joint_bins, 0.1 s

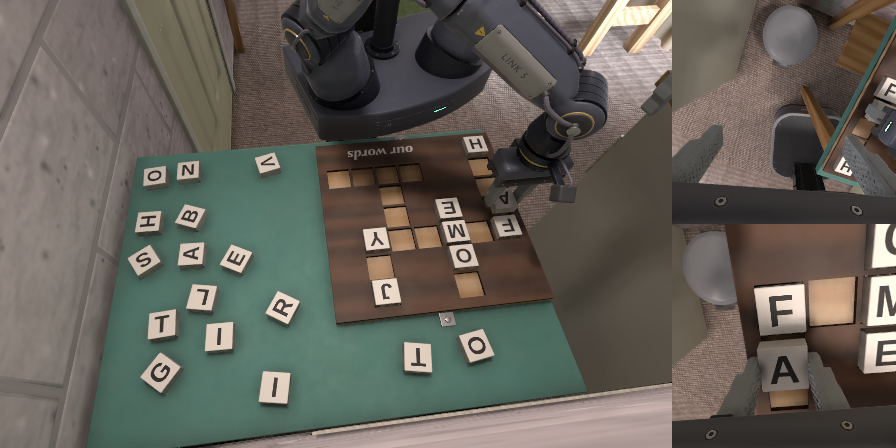R joints -21 47 10 87 -29 60 62, 476 1 48, -1 0 -100, -27 -96 1, 41. L joints -17 25 -7 73 -17 87 13, 501 201 244, 0 0 -100, 0 -100 0, 110. Torso joints 482. Base. Camera 697 -434 615, -44 20 -88, 38 92 1

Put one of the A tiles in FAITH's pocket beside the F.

128 128 128 128 128 127 128 76 128 128 128 128 128 128 128 255 128 128 128 128
